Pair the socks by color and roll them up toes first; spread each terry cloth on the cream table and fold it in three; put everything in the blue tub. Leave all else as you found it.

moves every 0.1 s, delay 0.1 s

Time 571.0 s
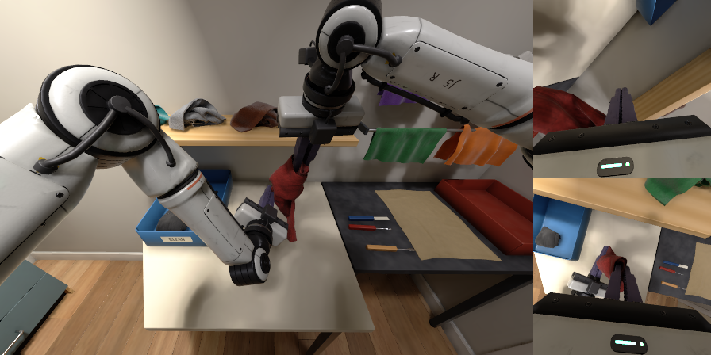C538 R520560338496593537600501509008e590522293 L503593356516515597419446522003e457517296 E500538

R503493497
R502493497
R502493497e502491497
R503493497e502488496
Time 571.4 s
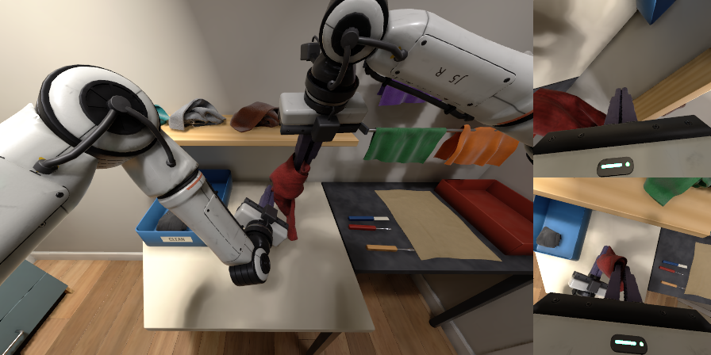C538 R520558337496593537600501509008e591521293 L503593356517515597419446522003e457517296 E500538

R503493497e502489496
R503493497e501492497
R502493497
R502494497
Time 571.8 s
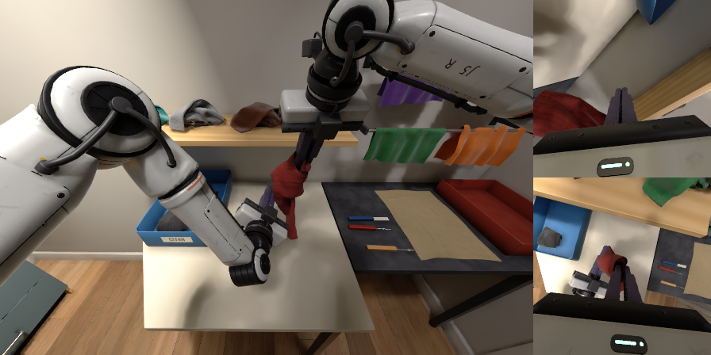C538 R520557337496593537600501509007e592518291 L503593356517515597419446522003e457517296 E500538

R502495498
hold
hold
hold
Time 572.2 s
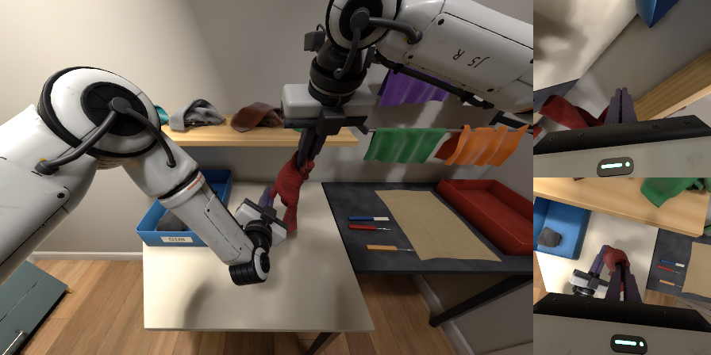C538 R521555336497593537600500509007e592517291 L502594357515517597419446522003e457517296 E500538

hold
hold
hold
hold
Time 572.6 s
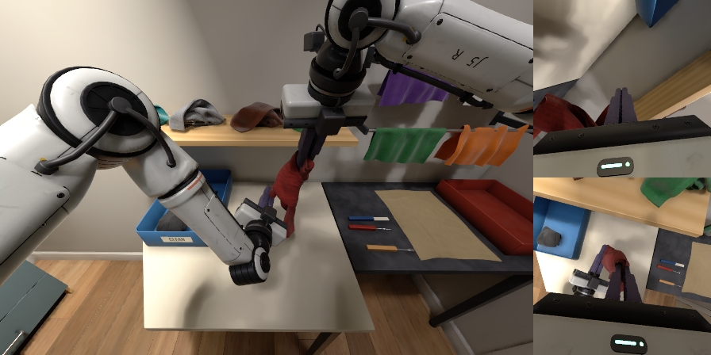C538 R521555336497593537600500509007e592517291 L502594357515516597419446522003e457517296 E500538

hold
hold
hold
hold
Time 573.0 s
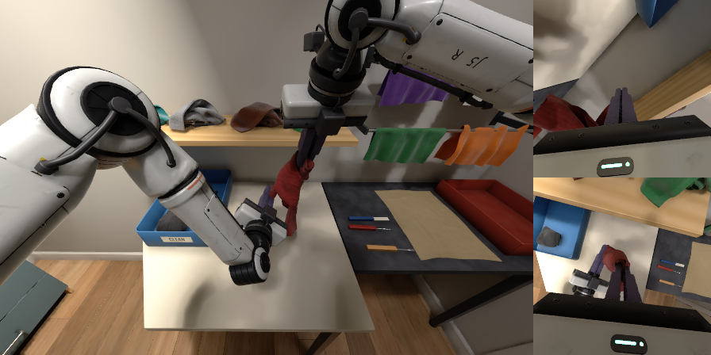C538 R521555336497593537600500509007e592517291 L502594357515516597419446522003e457517296 E500538

hold
hold
hold
hold
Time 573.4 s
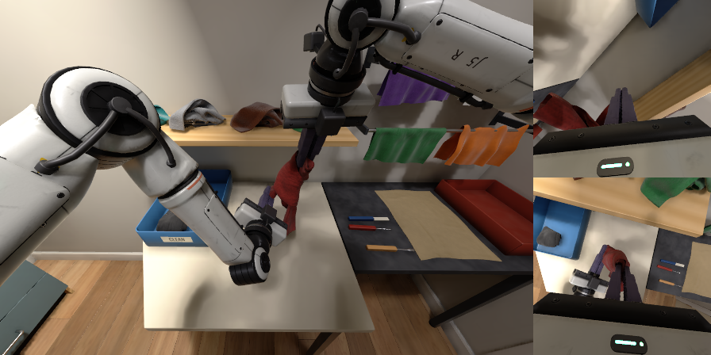C538 R521555336497593537600500509007e592517291 L502594357515516597419446522003e457517296 E500538

hold
hold
hold
hold
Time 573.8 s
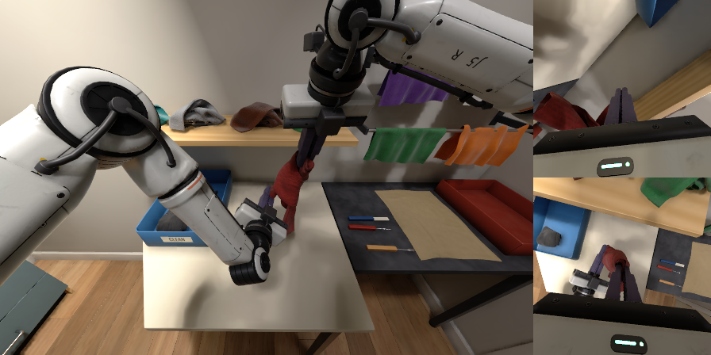C538 R521555336497593537600500509007e592517291 L502594357515516597419446522003e457517296 E500538

hold
hold
hold
hold
